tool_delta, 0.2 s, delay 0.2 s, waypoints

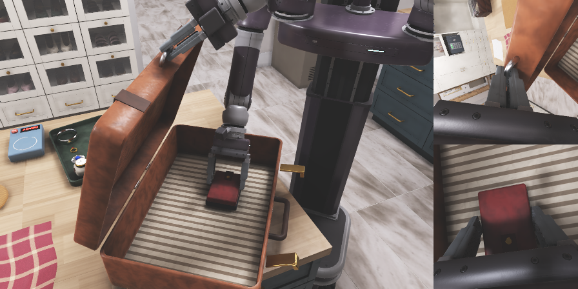R 24 663 674, -14 82 -56, -97 0 24, 79. L -89 263 616, -82 55 -14, 57 81 -15, 8. Camera 1595, 0 62 78, 100 0 0

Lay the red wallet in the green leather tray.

R516499473500500500491 L499502503500500499492
